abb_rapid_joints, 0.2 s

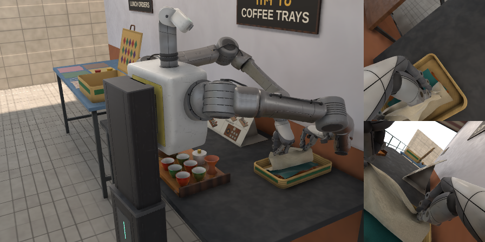R joints 72 40 -110 58 13 48 58, 713 -92 95, 4 41 -91, 6 91 41, 0, tips 17 42 135, 26 55 136, 6 55 136, -11 46 60. L joints 99 19 -116 77 -58 40 145, 540 -78 115, 3 40 -92, 7 92 40, 0, tips 18 -45 134, 25 -57 136, 6 -54 134, -11 -46 60. Torso joints 784. Base. Camera -579 -1065 828, 50 79 -36, 83 -55 -4
T_ROB_R: MoveAbsJ [71.7,39.9,-110.2,57.5,13.0,48.3,57.9], vmax, fine, tool0;
T_ROB_R: g_MoveTo 0.0;
T_ROB_R: Set_thumb [17.0,42.0,135.4];
T_ROB_R: Set_index [26.2,55.0,135.8];
T_ROB_R: Set_middle [6.2,54.9,136.3];
T_ROB_R: Set_ring [-10.7,46.2,60.0];
T_ROB_L: MoveAbsJ [98.6,19.3,-115.5,77.0,-58.1,40.1,145.3], vmax, fine, tool0;
T_ROB_L: g_MoveTo 0.0;
T_ROB_L: Set_thumb [17.7,-44.9,133.5];
T_ROB_L: Set_index [25.2,-56.6,136.0];
T_ROB_L: Set_middle [6.2,-54.3,134.2];
T_ROB_L: Set_ring [-10.7,-46.4,59.9];
Set_torso [784.0];
Set_base [0.0,0.0,0.0];

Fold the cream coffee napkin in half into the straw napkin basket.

T_ROB_R: MoveAbsJ [69.1,38.3,-107.3,55.1,14.2,50.3,55.9], vmax, fine, tool0;
T_ROB_R: Set_thumb [20.0,65.9,126.3];
T_ROB_R: Set_index [22.5,43.2,130.9];
T_ROB_R: Set_middle [6.1,44.0,130.0];
T_ROB_R: Set_ring [-10.7,45.4,60.6];
T_ROB_L: MoveAbsJ [100.2,17.5,-117.6,75.9,-58.5,42.8,146.6], vmax, fine, tool0;
T_ROB_L: Set_thumb [19.6,-62.8,126.1];
T_ROB_L: Set_index [23.0,-46.2,131.4];
T_ROB_L: Set_middle [5.6,-47.6,130.1];
T_ROB_L: Set_ring [-10.7,-45.6,60.4];
